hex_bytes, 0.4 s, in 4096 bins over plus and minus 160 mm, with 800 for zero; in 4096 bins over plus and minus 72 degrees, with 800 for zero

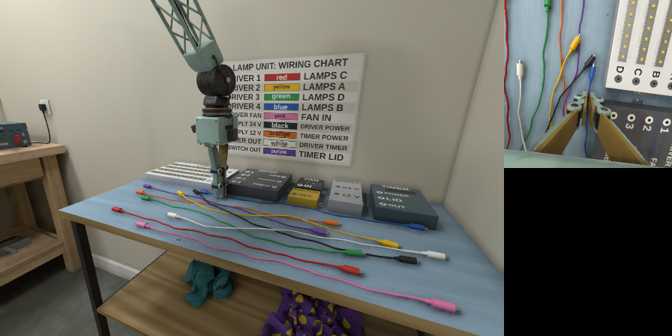R -104 290 708, 0 100 0, 39 0 92, 4. Camera 1155, 0 29 96, 100 0 0

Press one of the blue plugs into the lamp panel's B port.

7FF7FF800800800800DF0
